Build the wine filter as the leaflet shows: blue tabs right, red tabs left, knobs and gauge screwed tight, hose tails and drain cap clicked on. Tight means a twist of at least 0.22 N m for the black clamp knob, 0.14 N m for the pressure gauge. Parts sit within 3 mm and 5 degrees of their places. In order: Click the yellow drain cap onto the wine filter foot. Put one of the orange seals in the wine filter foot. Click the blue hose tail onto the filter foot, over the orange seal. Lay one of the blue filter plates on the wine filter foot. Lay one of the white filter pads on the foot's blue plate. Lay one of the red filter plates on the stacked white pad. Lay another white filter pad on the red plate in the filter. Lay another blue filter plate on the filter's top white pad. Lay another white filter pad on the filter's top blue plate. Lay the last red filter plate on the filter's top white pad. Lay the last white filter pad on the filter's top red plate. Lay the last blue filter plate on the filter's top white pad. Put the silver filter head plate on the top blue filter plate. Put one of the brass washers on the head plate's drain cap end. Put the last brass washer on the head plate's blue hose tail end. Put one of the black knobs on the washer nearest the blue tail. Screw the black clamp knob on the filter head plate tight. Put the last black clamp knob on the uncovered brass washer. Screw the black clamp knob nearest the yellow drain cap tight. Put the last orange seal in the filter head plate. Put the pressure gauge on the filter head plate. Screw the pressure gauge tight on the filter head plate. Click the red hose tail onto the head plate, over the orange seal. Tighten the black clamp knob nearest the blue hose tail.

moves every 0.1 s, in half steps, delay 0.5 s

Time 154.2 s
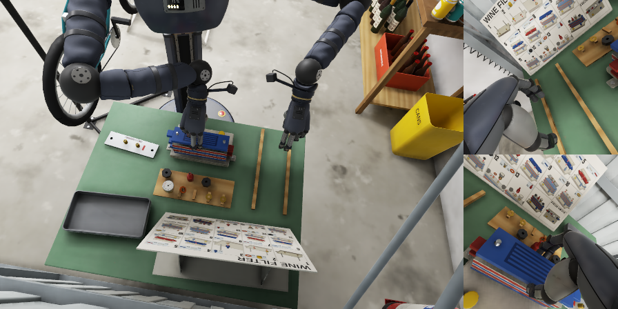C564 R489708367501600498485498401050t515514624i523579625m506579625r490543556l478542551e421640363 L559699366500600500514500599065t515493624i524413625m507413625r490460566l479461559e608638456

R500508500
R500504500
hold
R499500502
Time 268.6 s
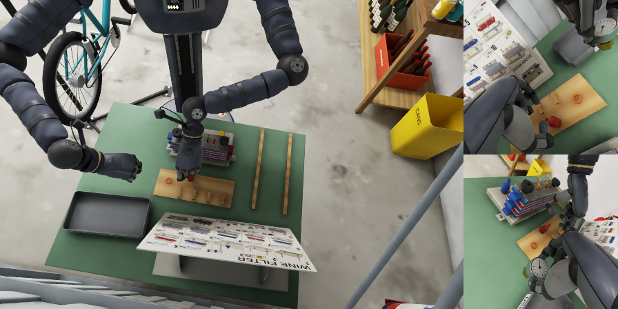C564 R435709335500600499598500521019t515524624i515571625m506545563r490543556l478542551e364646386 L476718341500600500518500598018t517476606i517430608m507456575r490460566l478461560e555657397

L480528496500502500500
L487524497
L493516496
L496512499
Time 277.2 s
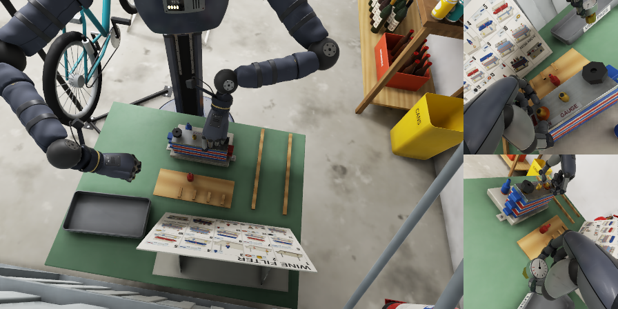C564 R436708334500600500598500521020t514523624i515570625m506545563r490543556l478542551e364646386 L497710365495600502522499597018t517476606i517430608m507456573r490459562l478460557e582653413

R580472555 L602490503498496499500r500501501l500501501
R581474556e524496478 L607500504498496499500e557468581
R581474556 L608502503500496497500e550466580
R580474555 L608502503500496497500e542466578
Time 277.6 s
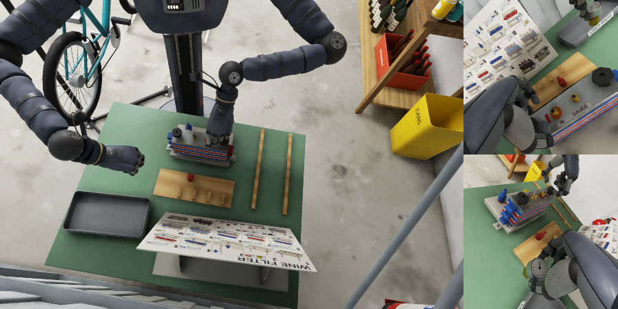C564 R440701338500600499598500521020t514523624i515570625m506545563r490543556l478542551e363644386 L502702365496600502522499598018t517476606i517430608m507456574r490459564l478460559e586647415

R580474555 L608502503500494497500l501500500
R576478552500500497500t503511498 L605502503
R573486549 L601502502498496499500
R559502542 L581500503498496499500
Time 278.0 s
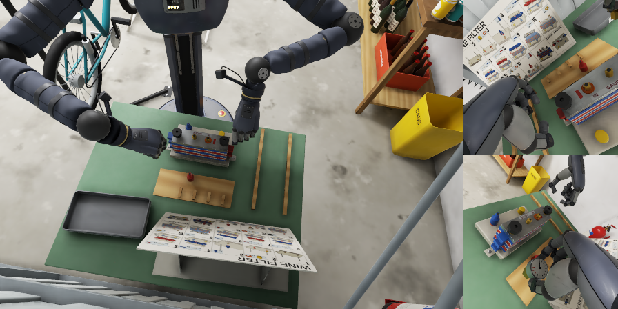C564 R457695349500600500598500521020t514523624i515570625m506545563r490543556l478542551e367644382 L523699366497600501519500598018t517476606i517430608m507456574r490460566l478461560e599641430

R542516531 L556500503
R523522517t500511498 L528500501500500497500
R509522505
R500514500
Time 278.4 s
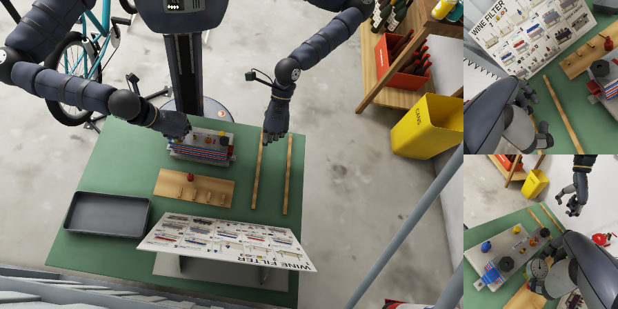C564 R476689362501600500598499521020t516523624i515570625m506545563r490543556l478542551e378644375 L549699366499600500515500599018t517476606i517430608m507456574r490460566l479461560e608633450

hold
hold
Ri501489498
R500500500t500516496i501485496
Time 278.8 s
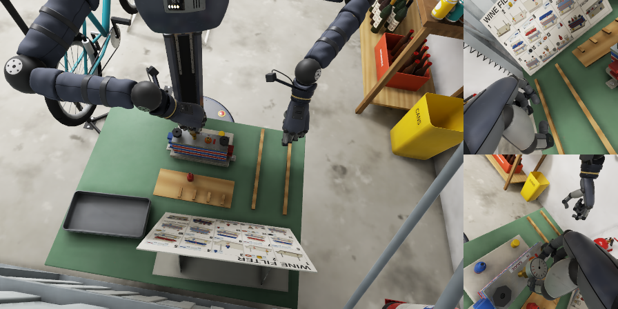C564 R484692367501600500598499521020t517523625i515570625m506545563r490543556l478542551e383647373 L559699367500600500514500599018t517476606i517430608m507456574r490460566l479461560e609632454

R500502500t500517496i502484496
R500506500t500518496i502483496
R502510501499498502500
R502510501
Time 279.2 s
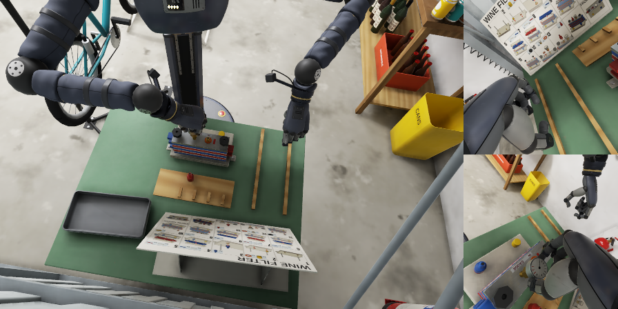C564 R484693367501600500598499521020t516523625i515570625m506545563r490543556l478542551e383648374 L559699367500600500514500599018t517476606i517430608m507456574r490460566l479461560e609632454

R502510501
R500510500
R500512500
R500512500 L500500500
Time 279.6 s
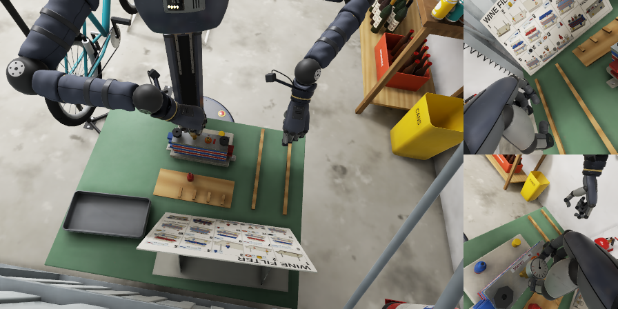C564 R484694367501600500598499521019t515524624i515570625m506545563r490543556l478542551e383648374 L559699367500600500514500599018t517476606i517430608m507456574r490460566l479461560e609632454

R500510500
R500508500
hold
R501504498
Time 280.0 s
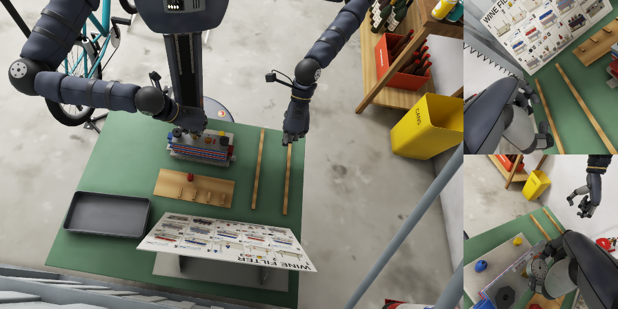C564 R485697367500600499598500522019t515524625i514570625m506545563r490543556l478542551e384649374 L559699367500600500514500599018t517476606i517430608m507456574r490460566l479461560e609632454

hold
hold
R501502498500512500500
R501502498500526500500
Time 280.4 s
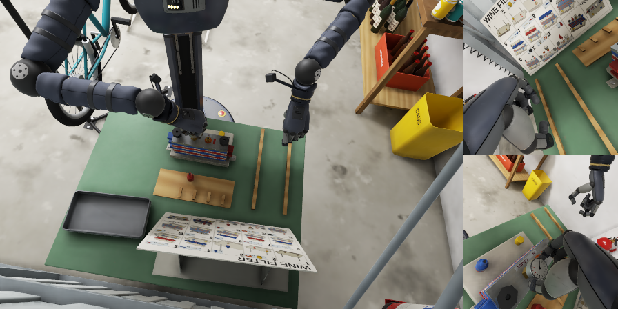C564 R485699367500600499598500522019t515523625i514570625m506545563r490543556l478542551e384650374 L559699367500600500514500599018t517476606i517430608m507456574r490460566l479461560e609632454

R500502500500548500500
R500504500500564500500
R500504500500576500500
R500502500500580500500
R501502498500578500500e520534507
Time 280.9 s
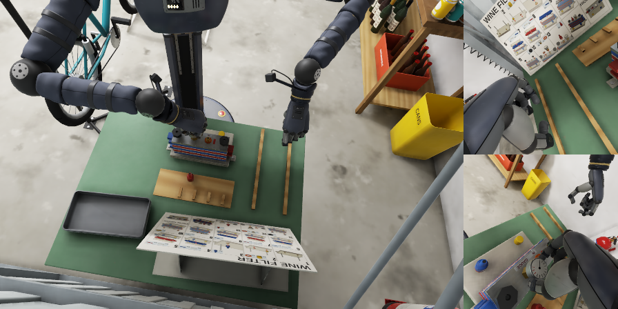C564 R485699367500600499599500516019t515523625i515570625m506545563r490543556l478542551e383650375 L559699367500600500514500599018t517476606i517430608m507456574r490460566l479461560e609632454

R501502498499574502500
R501502498499558502500
R501502498500538500500t501514497i502487497
R500500500500518500500t501505499i501496499
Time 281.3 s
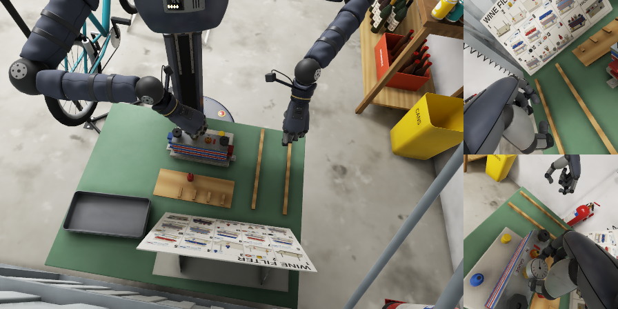C564 R485699367500600499595500469019t514523625i515570625m506545563r490543556l478542551e382655377 L559699367500600500514500599018t517476606i517430608m507456574r490460566l479461560e609632454

Rt500499500i500501500
R499498502t501498500i500502500
R497496503t501497500i500503500
R495494506t501496500i500504500
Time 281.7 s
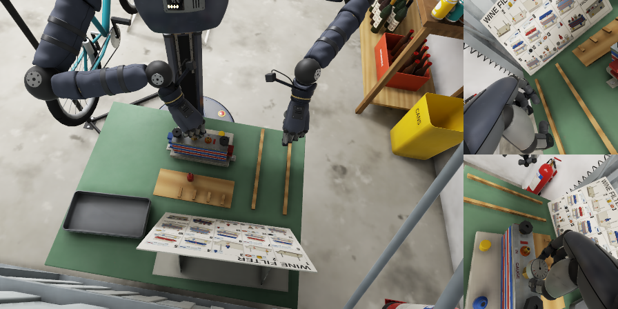C564 R485699367499600499571500430019t514523625i515570625m506545563r490543556l478542551e387661378 L559699367500600500514500599018t517476606i517430608m507456574r490460566l479461560e609632454

R492494509501502498500t500489500i500512500m500499505r500500503l501498502
Rt500491500i500512500m500500506r500499504l500499503
Ri500508500m500500506r500498507l501498505
Ri500501500m500500506r500499504l500499503
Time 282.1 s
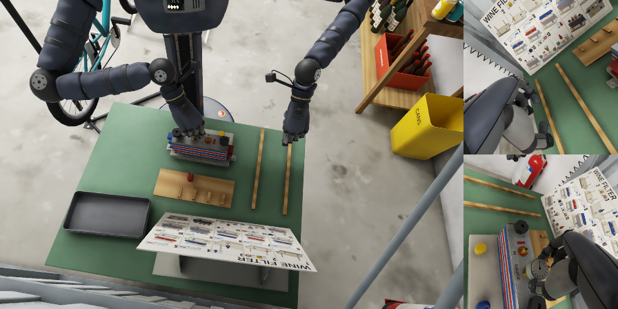C564 R485698368499600499568500427023t514521625i515572625m506545563r490543556l478542551e388661378 L559699366500600500514500599018t517476606i517430608m507456574r490460566l479461560e609632454

R500500500i500498500m500499505r500501503
R494500500r500500502l500500502
R466500500r500500502
R439500506i500499500
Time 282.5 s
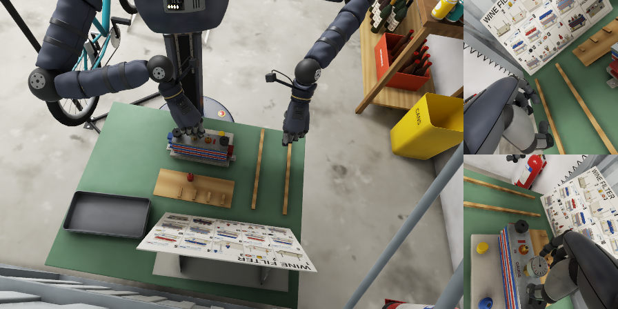C564 R483698369500600500567500426038t514511625i515585625m506544568r490542559l478541554e387661378 L559699367500600500514500599018t517476606i517430608m507456574r490460566l479461560e609632454

R441500529r500499501l501500502
R464500551i501496500r500499501
R505500559500498500500r500499501e510512501
R539500549i502496501
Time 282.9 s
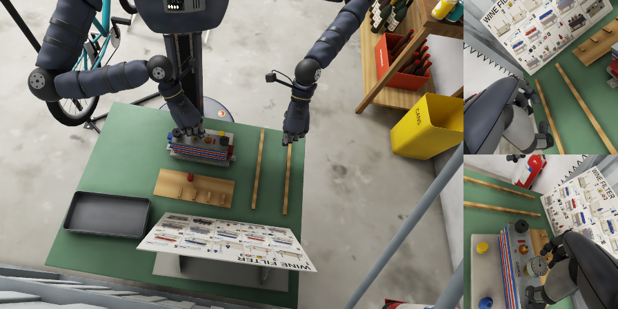C564 R482698369500600500567500426038t515510625i515584625m506543574r490541564l478539557e384661379 L559699367500600500514500599018t517476606i517430608m507456574r490460566l479461560e609632454

R559500517
R559502480i501502500
R532500451
R497498439i499506500
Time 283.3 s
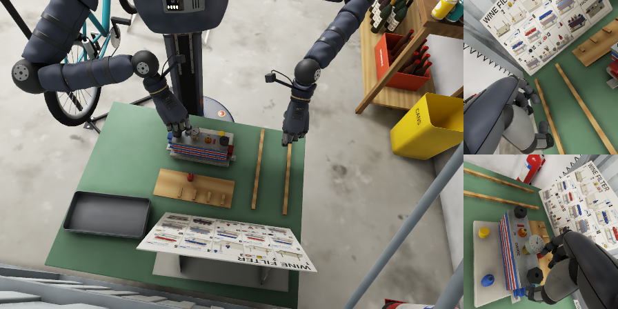C564 R472698375500600500567500426038t514510625i514583625m506543574r490540565l479539559e377660384 L558699366500600500514500599018t517476606i517430608m507456574r490460566l479461560e609632454

R459500452i498506500
R437500478
R443500520
R466500550i499494500e469498518
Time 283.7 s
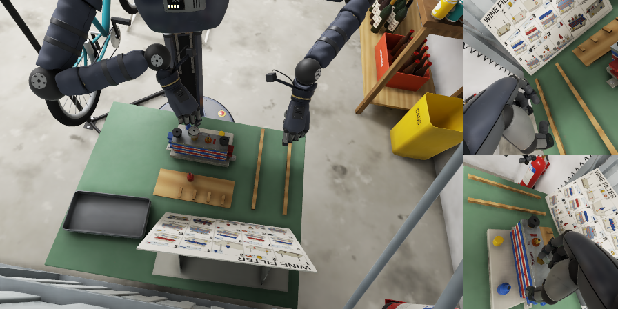C564 R483698377500600500568500427036t514510625i516578626m506543574r490540566l479539559e388663379 L559699367500600500514500599018t517476606i517430608m507456574r490460566l479461560e609632454

R505500559i500493500e510514501
R538500551i502493500e549526486
R560500519
R558502481i502501500
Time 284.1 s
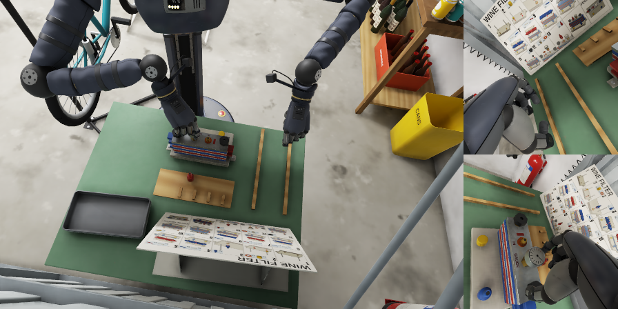C564 R477698369500600500568500426041t514510625i515589625m506543574r490540566l479539559e380660381 L559699366500600500514500599018t517476606i517430608m507456574r490460566l479461560e609632454

R532500451i501505500
R497500439i500506500
R461500451i498506500
R437500478i498501500
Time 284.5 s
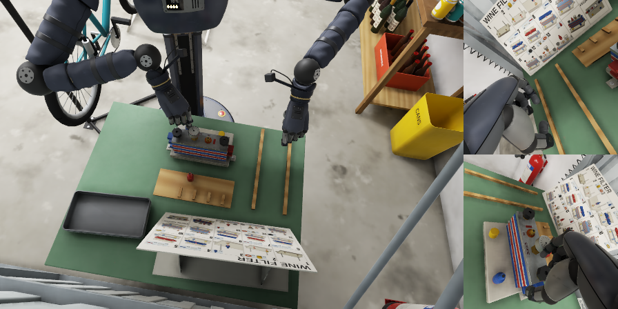C564 R477698380500600499567500426036t515510625i515579625m506543574r490540566l479539559e384663381 L559699367500600500514500599018t517476606i517430608m507456574r490460566l479461560e609632454

R442500519i498496500
R463500550i499493501
R502500559i500492501e509512502
R537500552i502493501
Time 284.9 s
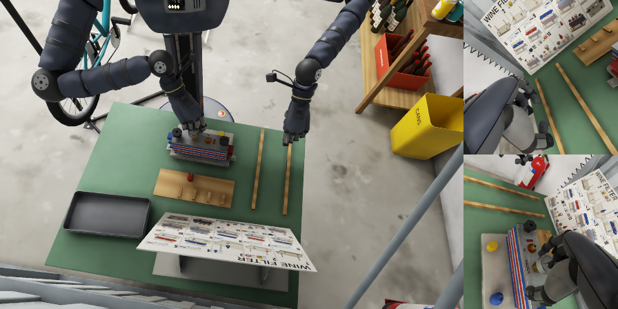C564 R482698371500600500568500427039t514510625i518585625m506543574r490540566l479539559e384661380 L559699367500600500514500599018t517476606i517430608m507456574r490460566l479461560e609632454

R560500519
R558502481i501501500
R530500452i500505500
R497498439i499507500
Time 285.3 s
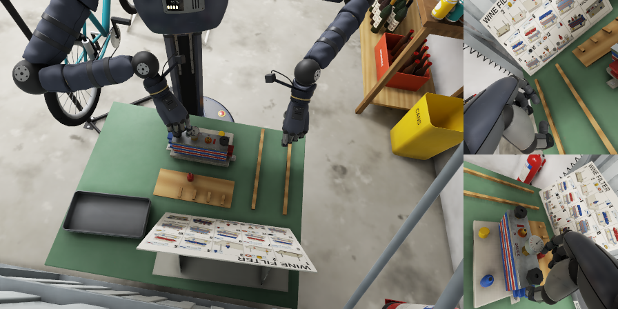C564 R472698375500600499567500426039t514510625i513585625m506543574r490540566l479539559e377661384 L558699366500600500514500599018t517476606i517430608m507456574r490460566l479461560e609632454

R459498449
R436500477i498501499
R440502518i498497499
R463500550i499494500e468496520
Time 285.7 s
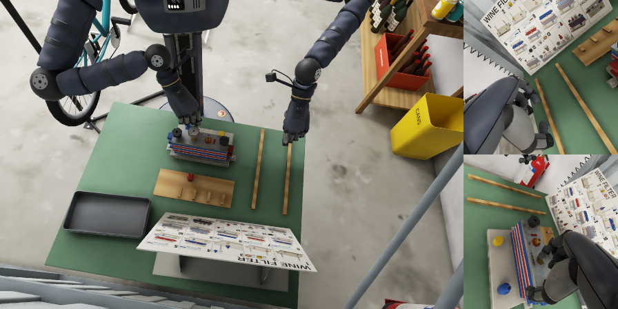C564 R483698377500600500568500427035t514510625i516577626m506543574r490540566l479539559e388664380 L559699367500600500514500599018t517476606i517430608m507456574r490460566l479461560e609632454

R503500561i500494500e509512502
R538500551i502494501
R558500518i502499500
R557500480i502501500
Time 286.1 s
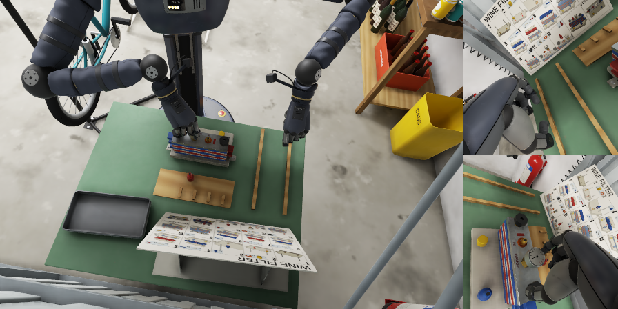C564 R475698370500600500568500426040t514510625i515588625m506543574r490540566l479539559e377660383 L559699366500600500514500599018t517476606i517430608m507456574r490460566l479461560e609632454

R530500452i501505500
R502500439i499508501
R492500448i498507501
R493500471i498503500
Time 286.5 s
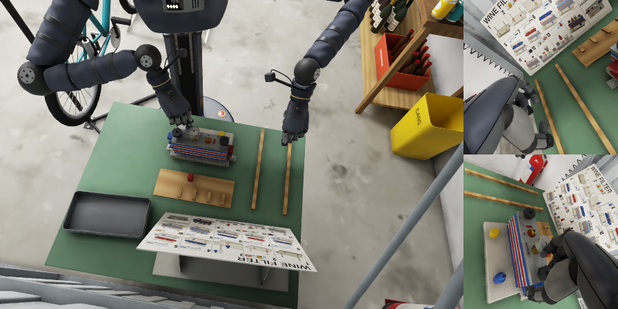C564 R477698380500600500567500426036t515510625i514580625m506543574r490540566l479539559e384664382 L559699367500600500514500599018t517476606i517430608m507456574r490460566l479461560e609632454

R502500491i499500500
Ri500499500
hold
hold
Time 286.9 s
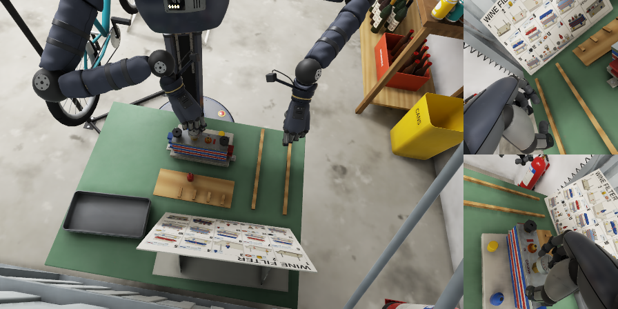C564 R483698371499600500568500427038t514510625i516584626m506543574r490540566l479539559e386663379 L559699367500600500514500599018t517476606i517430608m507456574r490460566l479461560e609632454

R497500500
hold
R497500500
hold
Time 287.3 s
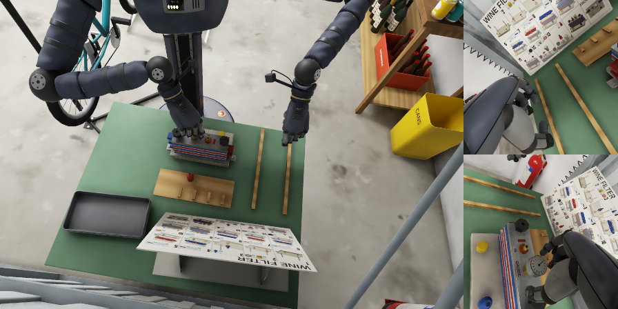C564 R483698369500600500568500426039t515510625i515584626m506543574r490540566l479539559e387663379 L559699367500600500514500599018t517476606i517430608m507456574r490460566l479461560e609632454

hold
hold
R467500501
R439502506
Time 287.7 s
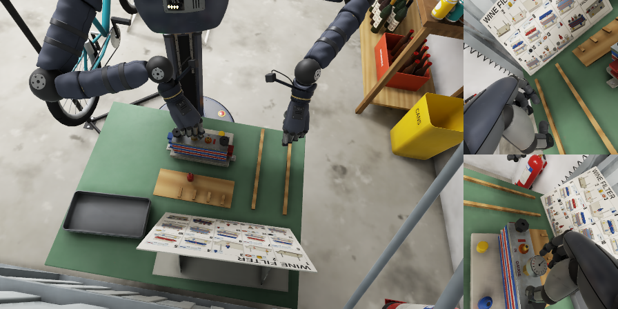C564 R483698369500600500568500426038t515510625i515584626m506543574r490540566l479539559e386663379 L559699366500600500514500599018t517476606i517430608m507456574r490460566l479461560e609632454

R440502527e438484526
R462500551i500495500e466496518
R503500558e510516503
R539500549500500500500i501496500e549528489
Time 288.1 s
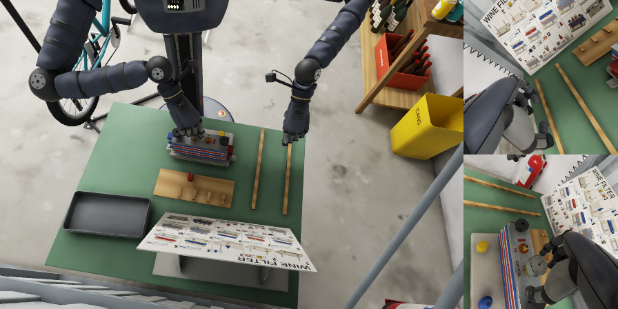C564 R481698369500600500568500426039t515510625i515584626m506543574r490540566l479539559e384662380 L559699366500600500514500599018t517476606i517430608m507456574r490460566l479461560e609632454

R559500517i501500500
R558502478
R530500449i500505500
R501500438i499507500
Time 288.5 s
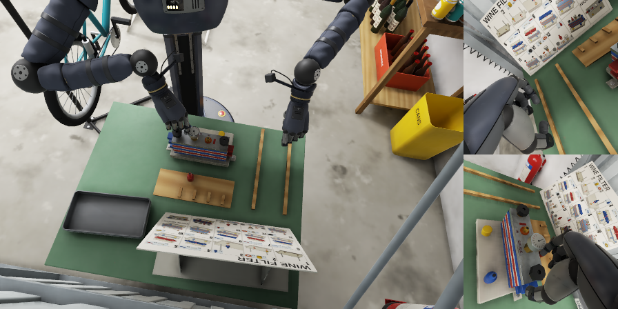C564 R473698377500600499567500426037t514510625i514582626m506543574r490540566l479539559e377662384 L558699367501600500514500599018t517476606i517430608m507456574r490460566l479461560e609632454

R492500448i498507500
R496500471
Ri498500500
Ri499499500
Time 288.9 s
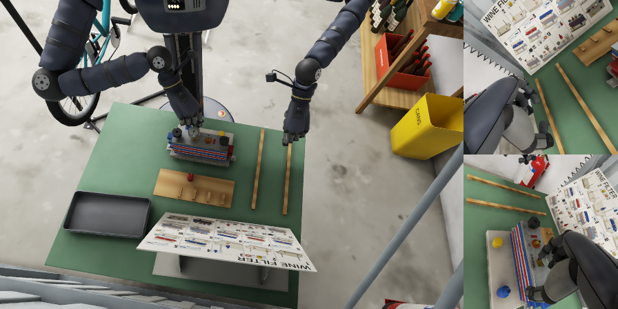C564 R484698376500600500568500427035t514510625i517578626m506543574r490540566l479539559e387665380 L559699367500600500514500599018t517476606i517430608m507456574r490460566l479461560e609632454

Ri500498500
R500500500
R498500499500498500500t500503500i500497500
R498500499500486500500i500496500
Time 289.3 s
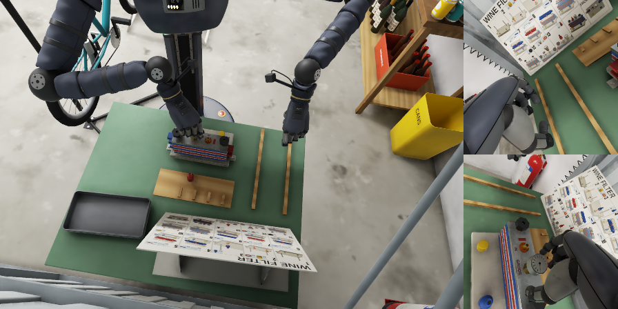C564 R483699369500600500567500426039t514510625i515585626m506543574r490540566l479539559e386663380 L559699366500600500514500599018t517476606i517430608m507456574r490460566l479461560e609632454

R501500498500468500500t500503500
R501502498500442500500t501503500i501497500
R501502498500420500500t501511499i501489499m500500498r500501498l500500498
R500502497501412498500t500502500i500497500m500500501r500501500l500499500e478436479
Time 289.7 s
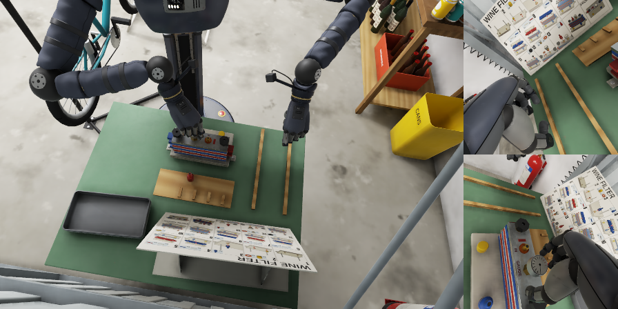C564 R483698369500600500568500426037t515511625i515583626m506543574r490540566l479539559e386663380 L559699367500600500514500599018t517476606i517430608m507456574r490460566l479461560e609632454

R501502496501412498500t500498500i500502500m500500501r500500501l500500501
R501500496501414498500i500504500l500500501
R501500498501414498500
R503500497500414500500i500501500
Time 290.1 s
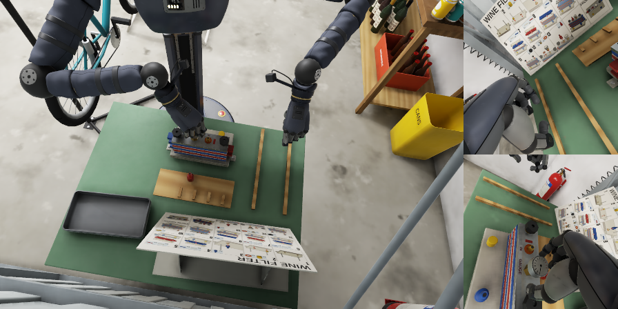C564 R483699369499600499591500458029t515516625i515577625m506543573r490540565l479539559e381657379 L559699367500600500514500599018t517476606i517430608m507456574r490460566l479461560e609632454

R503502497500410500500
R504500498501414498500
R503500500501434498500
R501500498500458500500t500505500i500495500
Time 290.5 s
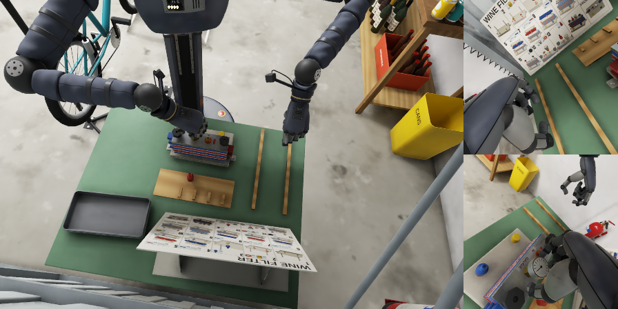C564 R484699368500600500598500521032t515515625i515580625m506543574r490540566l479539560e383648374 L559699367500600500514500599018t517476606i517430608m507456574r490460566l479461560e609632454

R500500500499480502500
Rt500505500i500495500
Rt500504500i500495500
Rt500504500i500495500
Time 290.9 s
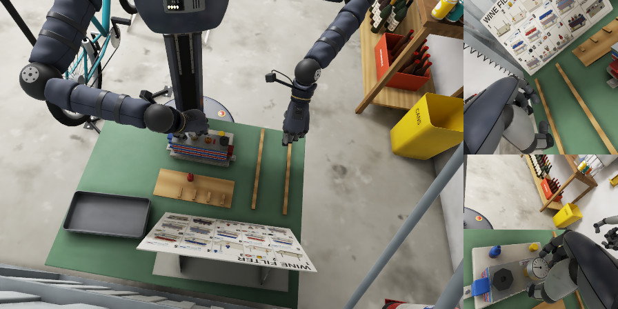C564 R484700367501600500570499572032t515514625i515580625m506543574r490540566l479539559e394648369 L559699366500600500514500599018t517476606i517430608m507456574r490460566l479461560e609632454

Rt500504500i500495500
Rt500505500i499500500
Rt500502499i500497499
Rt500512497i501487497m500500498r500500498l500500499
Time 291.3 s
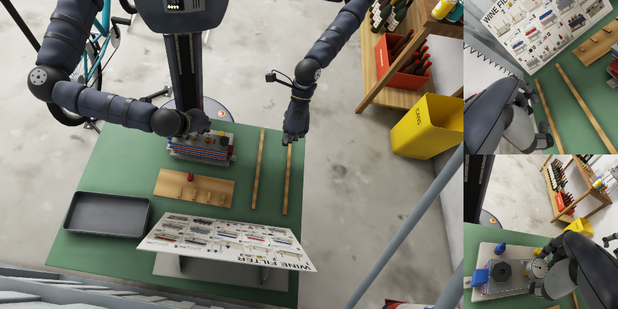C564 R484699367500600500563500578024t515520625i515574626m506543574r490540566l479539559e397648368 L559699367500600500514500599018t517476606i517430608m507456574r490460566l479461560e609632454

Rt501521494i503476493m500500497r500500497l501500497
R500500500500504500500t502526492i504472491m500500497r500500497
R500500500500518500500m500500497r500500497l501501497
R498500499500536500500m500500497r500500497
R497500500500562500500m500500497r500500497l500500498
R498500499500582500500t503526492m500500497r500500497l500500498e441494520
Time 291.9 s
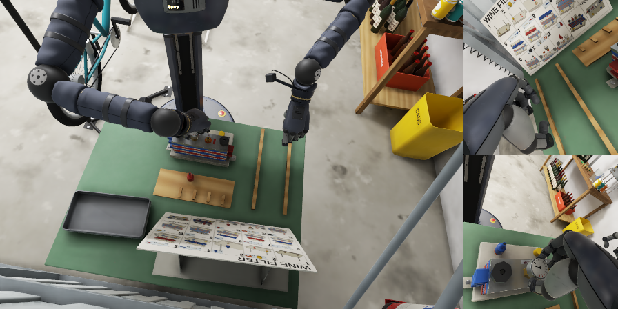C564 R484700367500600500563500578018t515524624i515571625m506543573r490540565l478539559e397648368 L559699367500600500514500599018t517476606i517430608m507456574r490460566l479461560e609632454

R498500499500590500500
R498500499500588500500m500500497r500501497l500501498e455504522
R498502499498588499500
R498502499498590499500m500500497l500501498
